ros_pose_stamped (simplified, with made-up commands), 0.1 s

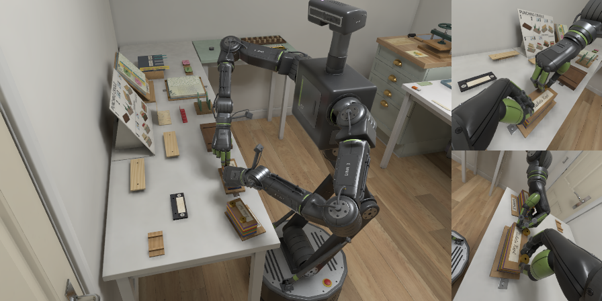R 398 -48 80, -1 0 -100, 28 96 0, 15, tips 14 30 124, 23 59 125, 5 61 125, -10 41 57, -22 41 52. L 379 44 78, -29 -64 -71, -91 42 0, 0, tips 16 -40 124, 23 -50 125, 5 -43 120, -10 -41 60, -21 -40 55. Base. Camera 636 999 927, -18 -78 -60, -98 21 1
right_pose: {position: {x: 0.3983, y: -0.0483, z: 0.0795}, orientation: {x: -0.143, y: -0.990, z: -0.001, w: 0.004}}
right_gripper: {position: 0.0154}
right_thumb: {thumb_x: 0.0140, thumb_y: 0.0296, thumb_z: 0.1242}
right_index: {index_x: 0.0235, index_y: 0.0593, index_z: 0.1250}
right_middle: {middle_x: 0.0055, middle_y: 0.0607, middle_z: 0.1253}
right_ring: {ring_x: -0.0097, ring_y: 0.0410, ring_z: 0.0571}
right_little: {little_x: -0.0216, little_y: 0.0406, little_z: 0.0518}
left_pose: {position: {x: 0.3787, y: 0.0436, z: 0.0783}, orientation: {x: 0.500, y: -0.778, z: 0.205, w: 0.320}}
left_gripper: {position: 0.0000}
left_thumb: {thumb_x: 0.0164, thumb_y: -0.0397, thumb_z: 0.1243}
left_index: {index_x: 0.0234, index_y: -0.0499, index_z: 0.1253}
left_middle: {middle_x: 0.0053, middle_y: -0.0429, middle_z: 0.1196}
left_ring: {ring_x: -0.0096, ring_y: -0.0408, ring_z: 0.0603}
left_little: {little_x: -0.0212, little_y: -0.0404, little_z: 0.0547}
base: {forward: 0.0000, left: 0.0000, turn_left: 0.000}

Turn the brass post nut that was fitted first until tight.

right_pose: {position: {x: 0.3972, y: -0.0484, z: 0.0796}, orientation: {x: -0.241, y: -0.970, z: 0.003, w: 0.004}}
right_gripper: {position: 0.0005}
right_thumb: {thumb_x: 0.0170, thumb_y: 0.0393, thumb_z: 0.1219}
right_index: {index_x: 0.0228, index_y: 0.0557, index_z: 0.1231}
right_middle: {middle_x: 0.0054, middle_y: 0.0545, middle_z: 0.1229}
right_ring: {ring_x: -0.0097, ring_y: 0.0420, ring_z: 0.0563}
right_little: {little_x: -0.0212, little_y: 0.0406, little_z: 0.0517}
left_pose: {position: {x: 0.3750, y: 0.0454, z: 0.0643}, orientation: {x: 0.501, y: -0.780, z: 0.196, w: 0.321}}
left_thumb: {thumb_x: 0.0154, thumb_y: -0.0443, thumb_z: 0.1231}
left_index: {index_x: 0.0235, index_y: -0.0479, index_z: 0.1242}
left_middle: {middle_x: 0.0062, middle_y: -0.0489, middle_z: 0.1248}
left_ring: {ring_x: -0.0096, ring_y: -0.0401, ring_z: 0.0607}
left_little: {little_x: -0.0209, little_y: -0.0398, little_z: 0.0550}
base: {forward: -0.0001, left: -0.0001, turn_left: 0.000}
